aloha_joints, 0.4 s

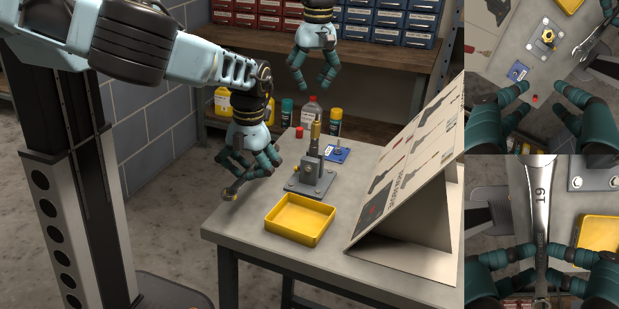R joints 85 12 -115 98 81 -65 91, 379 9 71, 1 0 -100, 100 -4 1, 9, tips 19 -13 108, 19 12 108, -19 12 108, -19 -13 108. L joints 85 59 -88 113 -93 89 -92, 437 227 216, -1 0 -100, -83 -56 1, 32, tips 19 24 131, 19 -24 131, -19 -24 131, -19 24 131. Torso joints 809. Base. Camera 682 -688 575, -38 77 -51, 90 43 -1
[1.491, 1.023, -1.539, 1.973, -1.618, 1.560, -1.597, 0.29, 0.019, 0.024, 0.131, 0.019, -0.024, 0.131, -0.019, -0.024, 0.131, -0.019, 0.024, 0.131, 1.489, 0.204, -2.001, 1.704, 1.410, -1.138, 1.597, 0.08, 0.019, -0.013, 0.108, 0.019, 0.012, 0.108, -0.019, 0.012, 0.108, -0.019, -0.013, 0.108, 0.809, 0.000, 0.000, 0.000]

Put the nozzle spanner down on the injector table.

[1.504, 0.802, -1.543, 1.804, -1.619, 1.558, -2.017, 0.29, 0.019, 0.024, 0.131, 0.019, -0.024, 0.131, -0.019, -0.024, 0.131, -0.019, 0.024, 0.131, 1.349, 0.144, -2.071, 1.586, 1.304, -1.050, 1.603, 0.00, 0.019, -0.004, 0.101, 0.019, -0.003, 0.094, -0.019, -0.001, 0.096, -0.019, 0.001, 0.096, 0.808, 0.000, 0.000, 0.000]
